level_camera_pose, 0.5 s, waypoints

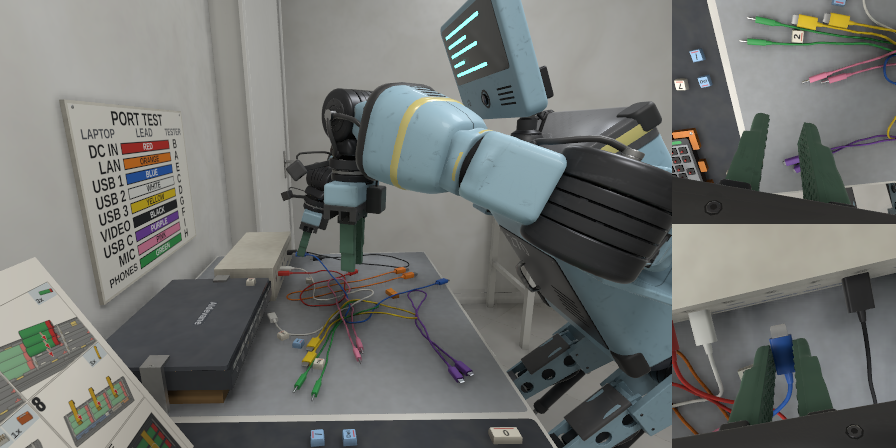R -103 324 985, -32 95 1, 1 -1 100, 16. L 19 193 538, -4 100 1, 37 1 93, 25. Base. Camera 398, -1 25 97, 100 3 0
R474581496468595501501499600016 L505548385496600501537501593025 B500500500

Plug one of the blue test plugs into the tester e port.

R470585497467594501501499600000 L505548385496600501536501593025 B500501500
